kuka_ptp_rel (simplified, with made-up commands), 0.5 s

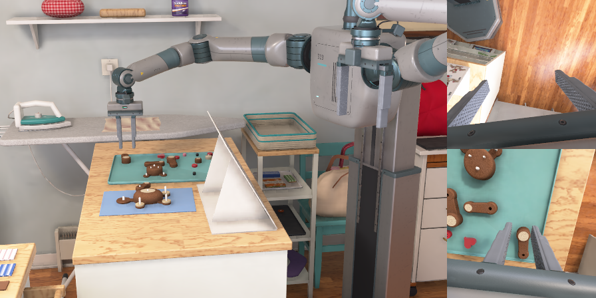R joints 86 66 -101 73 -87 75 -60, 601 -616 86, 0 0 -100, 91 -41 0, 37. L joints -5 113 23 119 -61 93 -144, 407 455 399, 0 0 -100, 0 100 0, 128. Torso joints 793. Base. Camera 1360 1517 736, -46 -84 -29, -87 48 -1

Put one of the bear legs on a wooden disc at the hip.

R: PTP_REL {A1 -3.86, A2 -0.22, A3 0.07, A4 -11.33, A5 3.71, A6 -2.89, A7 -17.37}
L: PTP_REL {A1 -0.08, A2 -0.17, A3 -0.13, A4 0.17, A5 -0.24, A6 -0.14, A7 0.07}
SET_torso({t1 2.2})
